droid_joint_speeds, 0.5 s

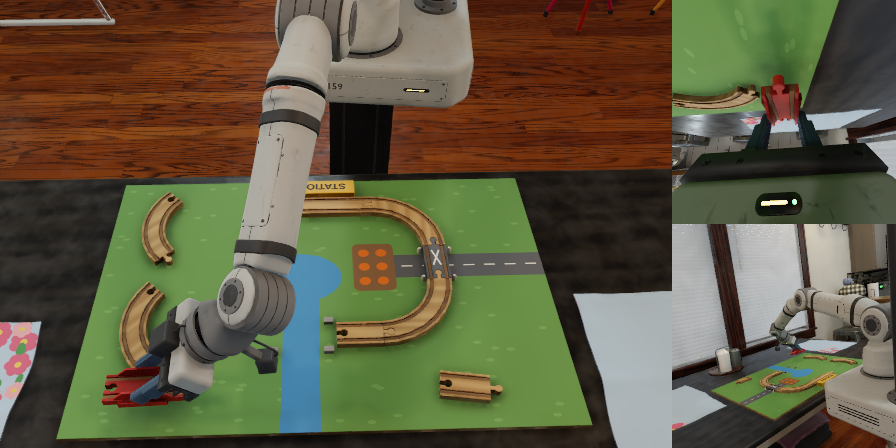R joints 6 71 50 126 -58 -75, 805 -237 74, 11 -70 -70, 99 15 0, 37. Torso joints 509. Camera 1204 45 828, -68 -6 -74, -8 100 0

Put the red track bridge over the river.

[-0.24, -0.35, 0.70, -0.10, 0.02, 0.49, 0.74, 0.000]
